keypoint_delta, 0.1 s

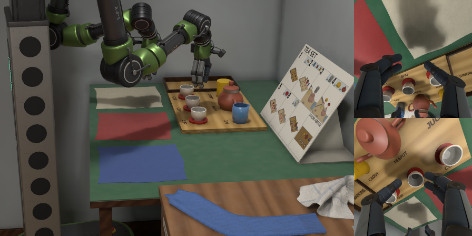R 101 634 2010, 0 100 0, -41 0 -91, 47, tips 0 -32 146, 12 31 147, -12 31 147. L -87 634 2094, 0 100 -1, 41 0 91, 46, tips 0 32 145, 12 -31 146, -12 -31 146. Base. Camera 763, 1 36 93, 100 -2 0

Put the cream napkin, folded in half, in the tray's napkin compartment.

R500500500t500500500i500500500m500500500 L500500500503500504499500496t500500500i500500500m500500500 B494499565
